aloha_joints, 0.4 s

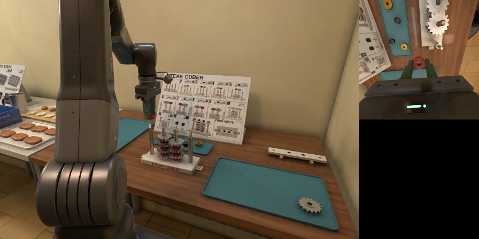R joints -26 31 87 0 62 -65, 516 149 157, 0 1 -100, -100 -1 0, 31. Torso joints 414. Base. Camera -153 -271 443, 85 37 -37, 40 -92 -1
[-0.449, 0.534, 1.512, 0.007, 1.090, -1.139, 0.28, 0.414, 0.000, 0.000, 0.000]

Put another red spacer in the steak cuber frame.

[-0.290, 0.390, 1.643, 0.002, 1.108, -1.295, 0.18, 0.414, 0.000, 0.000, 0.000]
